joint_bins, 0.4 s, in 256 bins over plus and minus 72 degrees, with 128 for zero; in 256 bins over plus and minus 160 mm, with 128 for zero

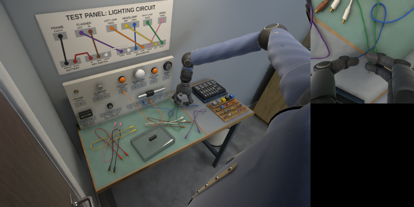R joints 90 57 -119 91 -62 -1 100, 731 -521 31, -1 0 -100, 92 40 -1, 15, tips 0 -19 159, 15 18 160, -15 18 160. Torso joints 877. Base. Camera 110 247 912, 57 -47 -68, -62 -79 3

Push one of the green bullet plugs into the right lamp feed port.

127 121 127 125 130 128 116 25 128 128 128 128 128 128 128 128 128 128 128 128 128
